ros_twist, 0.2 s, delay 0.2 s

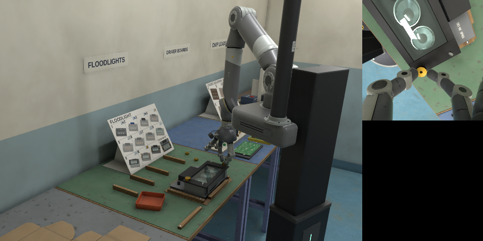R 383 -46 114, 0 0 -100, 98 -18 0, 17, tips 0 -21 176, 30 124 158, 0 19 178, -30 125 157. Base. Camera -789 1114 830, 76 -57 -31, -59 -81 4

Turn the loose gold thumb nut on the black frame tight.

twist: {linear: {x: -0.004, y: 0.001, z: 0.001}, angular: {x: -0.03, y: -0.01, z: 2.21}}
gripper: {position: 0.002}
thumb: {thumb_x: 0.000, thumb_y: 0.014, thumb_z: 0.000}
index: {index_x: 0.000, index_y: 0.000, index_z: 0.000}
middle: {middle_x: 0.000, middle_y: -0.013, middle_z: 0.000}
ring: {ring_x: 0.000, ring_y: 0.000, ring_z: 0.000}
cmd_vel: {linear: {x: 0.000, y: 0.000}, angular: {z: 0.00}}
